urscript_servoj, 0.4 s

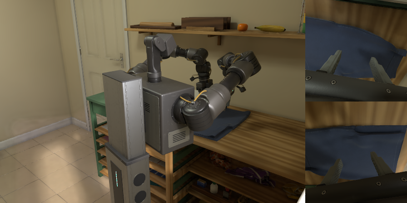R joints 113 -4 -110 72 -71 31 53, 563 18 136, -2 10 -99, -91 -42 -2, 70. L joints 117 24 -114 94 -69 22 76, 572 187 134, 6 -9 -99, 99 11 5, 70. Torso joints 619. Base. Camera -599 -950 704, 52 78 -34, 82 -57 -4
servoj([1.9753, -0.0662, -1.9182, 1.2523, -1.2352, 0.5424, 0.9286]) # right
rq_move(94) # right
servoj([2.0375, 0.4249, -1.9928, 1.6464, -1.2092, 0.3753, 1.3295]) # left
rq_move(93) # left
set_torso([0.619])
set_base([0.000, 0.000, 0.0000])

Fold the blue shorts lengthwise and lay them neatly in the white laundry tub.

servoj([1.9870, -0.1351, -2.0371, 1.0821, -1.2095, 0.6589, 0.9615]) # right
servoj([2.0410, 0.4229, -1.9703, 1.6838, -1.2352, 0.4017, 1.5172]) # left
set_base([0.000, 0.000, 0.0005])
